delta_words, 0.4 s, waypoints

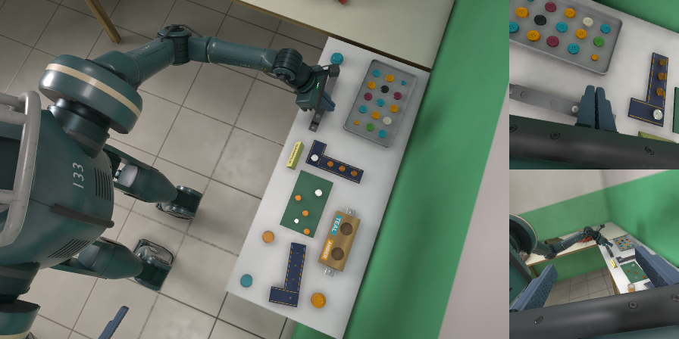R -172 675 -126, 49 8 87, 87 3 -50, 110. L 213 972 409, 63 75 -20, -29 -1 -96, 2. Base. Camera 1847, 0 97 23, 100 0 0

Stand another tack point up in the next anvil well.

R right 0 L right 3 down 21 away 57 ccw 6 close 2 B500500500
